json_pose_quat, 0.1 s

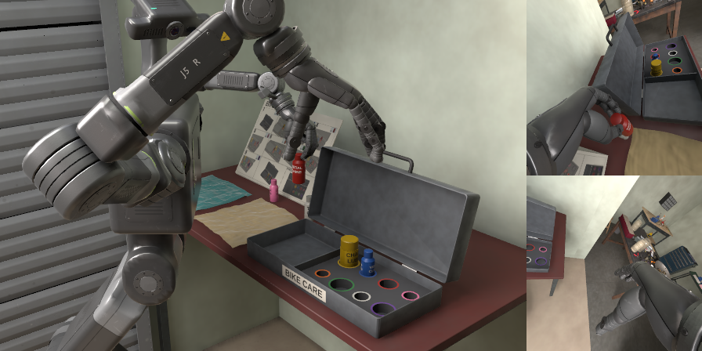R 314 -447 488, 0 0 -100, 100 0 0, 96, tips 15 -12 123, 21 106 124, 4 106 125, -13 107 122, -28 104 102. L 333 367 223, -9 -20 -98, -91 41 0, 18, tips 14 -30 124, 24 -63 126, 6 -64 125, -10 -43 56, -22 -42 51. Base. Camera 207 -1221 736, 1 94 -34, 100 -2 -2
{"right": {"position": [0.314, -0.447, 0.488], "rotation": [0.002, 0.707, 0.707, 0.000], "gripper": 0.096, "thumb": [0.015, -0.012, 0.123], "index": [0.021, 0.106, 0.124], "middle": [0.004, 0.106, 0.125], "ring": [-0.013, 0.107, 0.122], "little": [-0.028, 0.104, 0.102]}, "left": {"position": [0.333, 0.367, 0.223], "rotation": [0.091, 0.542, -0.833, 0.059], "gripper": 0.018, "thumb": [0.014, -0.030, 0.124], "index": [0.024, -0.063, 0.126], "middle": [0.006, -0.064, 0.125], "ring": [-0.010, -0.043, 0.056], "little": [-0.022, -0.042, 0.051]}, "base": [0.000, 0.000, 0.000]}

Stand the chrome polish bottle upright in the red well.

{"left": {"position": [0.314, 0.318, 0.222], "rotation": [0.094, 0.571, -0.813, 0.063], "gripper": 0.003, "thumb": [0.016, -0.045, 0.120], "index": [0.022, -0.054, 0.123], "middle": [0.006, -0.058, 0.123], "ring": [-0.010, -0.042, 0.056], "little": [-0.021, -0.041, 0.051]}}
